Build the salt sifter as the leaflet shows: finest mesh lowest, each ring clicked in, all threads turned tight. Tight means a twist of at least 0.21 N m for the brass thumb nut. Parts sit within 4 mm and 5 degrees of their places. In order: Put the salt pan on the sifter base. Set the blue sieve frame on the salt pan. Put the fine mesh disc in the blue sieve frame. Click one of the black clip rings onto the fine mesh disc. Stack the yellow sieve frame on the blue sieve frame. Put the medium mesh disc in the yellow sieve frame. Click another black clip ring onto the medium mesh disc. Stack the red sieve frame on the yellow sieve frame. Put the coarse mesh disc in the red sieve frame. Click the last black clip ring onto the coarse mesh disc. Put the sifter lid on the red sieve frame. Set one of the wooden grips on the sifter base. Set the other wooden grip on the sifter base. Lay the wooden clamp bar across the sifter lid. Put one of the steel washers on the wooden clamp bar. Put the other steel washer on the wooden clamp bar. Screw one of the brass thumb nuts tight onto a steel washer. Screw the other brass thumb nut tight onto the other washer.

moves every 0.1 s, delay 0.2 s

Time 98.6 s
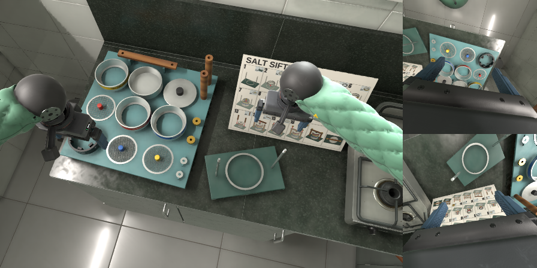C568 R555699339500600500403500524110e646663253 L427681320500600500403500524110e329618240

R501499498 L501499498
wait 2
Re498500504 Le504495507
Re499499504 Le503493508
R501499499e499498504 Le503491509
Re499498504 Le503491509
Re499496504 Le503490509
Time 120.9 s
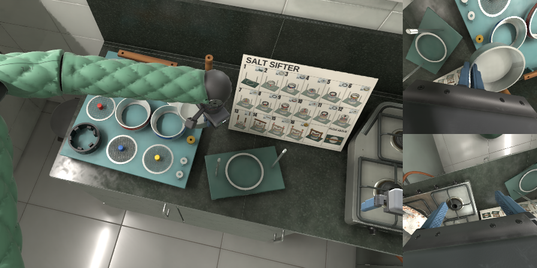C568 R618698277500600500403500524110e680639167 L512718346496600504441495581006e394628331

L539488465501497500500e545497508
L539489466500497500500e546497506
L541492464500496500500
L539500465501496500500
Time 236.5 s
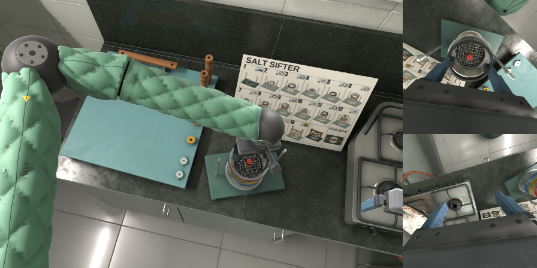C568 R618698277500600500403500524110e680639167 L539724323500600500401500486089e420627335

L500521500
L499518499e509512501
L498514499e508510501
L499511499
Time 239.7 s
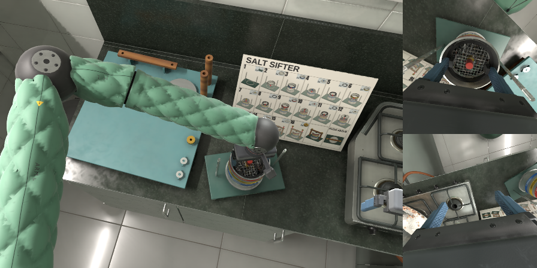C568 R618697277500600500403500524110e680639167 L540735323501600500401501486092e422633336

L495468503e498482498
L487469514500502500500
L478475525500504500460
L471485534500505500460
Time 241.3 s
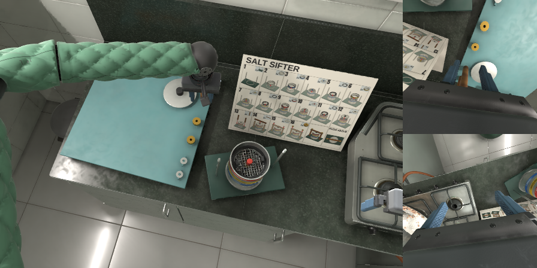C568 R618697277500600500403500524110e680639167 L499724375501600499401501512046e385632329

L469513537501506500500
L474523530500505500500
L480532522500505500500
L489535510501505501500e512522505
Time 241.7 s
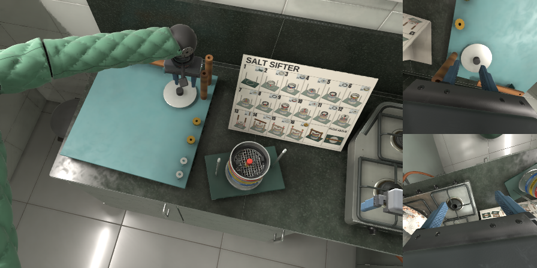C568 R618697277500600500403500524110e680639167 L485729393501600499402501521046e382636328

L496532503501504501500e514517505
L500522499
L499514498
L499504499
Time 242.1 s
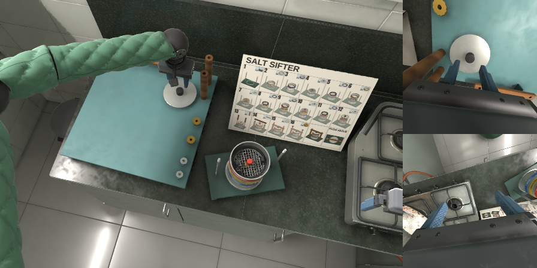C568 R618698277500600500403500524110e680639167 L482744397500600499404500527046e384643329

hold
hold
hold
hold
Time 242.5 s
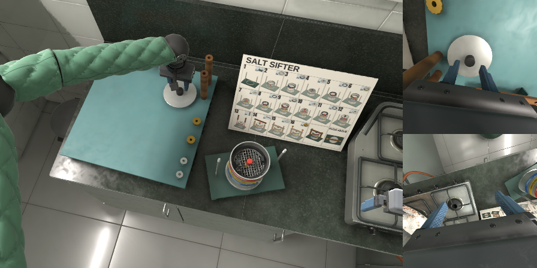C568 R618697277500600500403500524110e680639167 L482746397500600500404500527046e384644329

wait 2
L499504499
L499510499500501499500
L499516499
L499518500
L499516500
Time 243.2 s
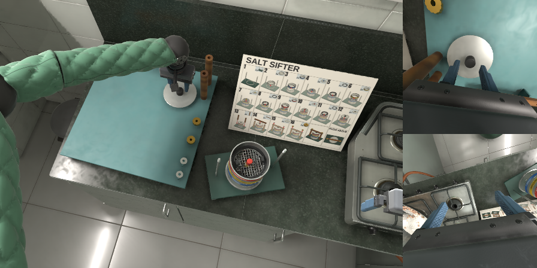C568 R618697277500600500403500524110e680639167 L482749397501600500404501528046e385646329

L499509500501500500500
L499503499
hold
hold
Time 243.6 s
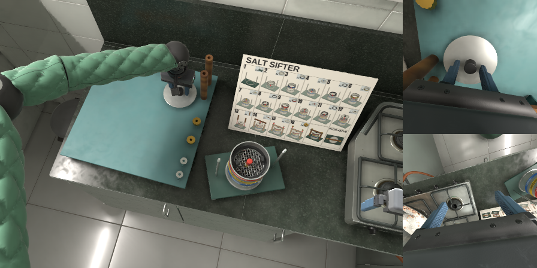C568 R618698277500600500403500524110e680639167 L482756397500600500404500528046e386649330

L498499499500500500460
L498499499500500500460
L499499499500500500460
hold
hold
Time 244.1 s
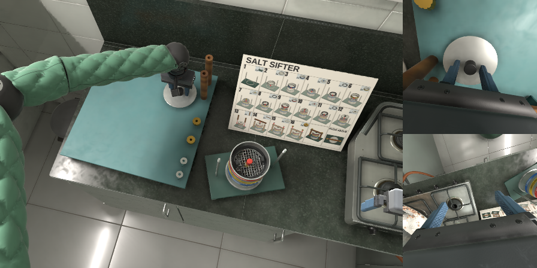C568 R618697277500600500403500524110e680639167 L482756397500600500404500528046e386649330

L498499499500500500460
Le508502502
hold
hold
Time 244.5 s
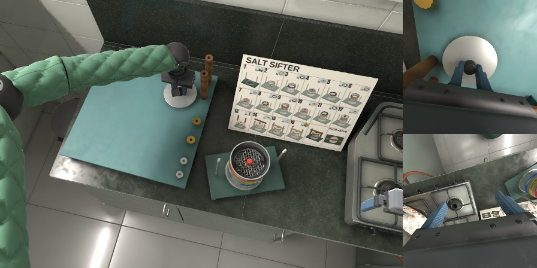C568 R618697277500600500403500524110e680639167 L482756397500600500404500528027e386649330

L499499499
hold
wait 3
L499492499
L499483499
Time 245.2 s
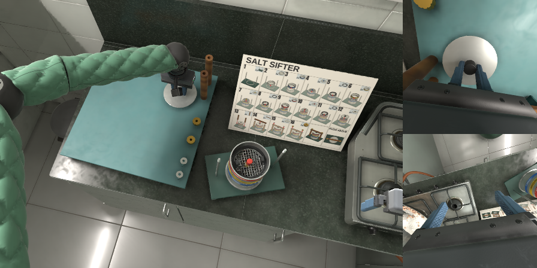C568 R618697277500600500403500524110e680639167 L482756397500600500404500528027e386649330

L499468499500498500500
L499456499500497500500e500482501
L499448499500496500500e500478500
L499447499500496500500e501479500
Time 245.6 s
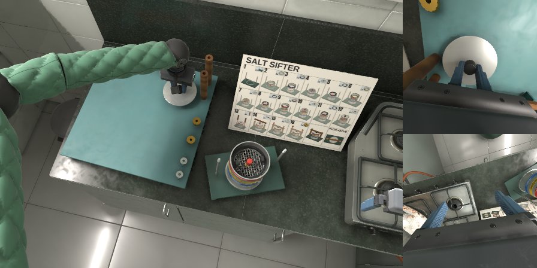C568 R618698277500600500403500524110e680639167 L482746397500600500403500526027e383643329

L499445500500496500500e502478500
L499446500500495500500e501480499
L499447499500495500500e502481499
L501450496499496500500e504480499
